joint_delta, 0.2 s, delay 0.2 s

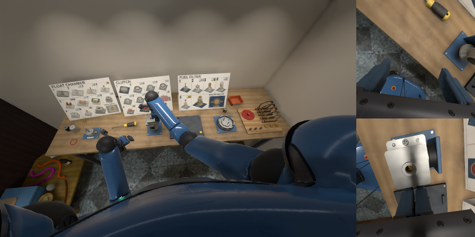R joints -27 34 69 0 -103 124, 574 34 149, 0 0 -100, 99 -13 0, 8. L joints 6 -12 132 0 -99 -160, 419 250 174, 37 4 -93, 40 -91 13, 94. Torso joints 791. Base. Camera 100 -14 863, 53 -11 -84, -21 -98 0

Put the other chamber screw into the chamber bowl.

R502503495504498498515 B500500500
